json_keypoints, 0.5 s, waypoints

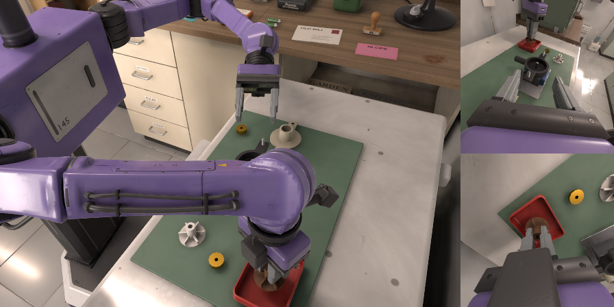R 654 -218 71, 0 0 -100, -86 51 0, 16. L 535 87 117, 22 -91 -34, -97 -24 0, 64. Camera 704 -459 582, -28 64 -71, 94 35 -5
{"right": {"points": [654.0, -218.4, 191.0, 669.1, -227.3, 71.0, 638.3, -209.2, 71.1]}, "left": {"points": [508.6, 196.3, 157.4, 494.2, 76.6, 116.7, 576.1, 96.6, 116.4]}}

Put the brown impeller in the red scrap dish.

{"right": {"points": [654.7, -216.0, 169.9, 663.1, -221.0, 49.9, 645.9, -210.8, 50.0]}, "left": {"points": [511.8, 197.7, 168.8, 507.0, 81.5, 117.4, 586.0, 110.6, 113.3]}}
